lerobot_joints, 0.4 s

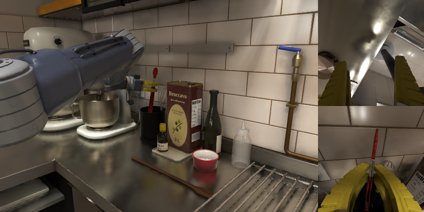R joints 103 12 -136 60 -164 89 -86, 910 -327 261, 68 -70 -21, -73 -68 -7, 8. L joints 115 54 -94 132 -105 113 -142, 400 250 283, 0 0 -100, -4 -100 0, 110. Camera -278 -540 453, 96 16 -24, 16 -99 -1
{"right_j1.pos": 103.3, "right_j2.pos": 12.1, "right_j3.pos": -136.0, "right_j4.pos": 59.8, "right_j5.pos": -163.8, "right_j6.pos": 89.2, "right_j7.pos": -86.4, "right_grip.pos": 8, "left_j1.pos": 115.4, "left_j2.pos": 54.4, "left_j3.pos": -94.1, "left_j4.pos": 132.2, "left_j5.pos": -104.7, "left_j6.pos": 112.9, "left_j7.pos": -141.7, "left_grip.pos": 100}

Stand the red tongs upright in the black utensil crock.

{"right_j1.pos": 98.3, "right_j2.pos": 10.3, "right_j3.pos": -137.8, "right_j4.pos": 57.4, "right_j5.pos": -165.0, "right_j6.pos": 88.5, "right_j7.pos": -81.8, "right_grip.pos": 6, "left_j1.pos": 115.4, "left_j2.pos": 54.4, "left_j3.pos": -94.1, "left_j4.pos": 132.2, "left_j5.pos": -104.7, "left_j6.pos": 112.9, "left_j7.pos": -141.7, "left_grip.pos": 100}
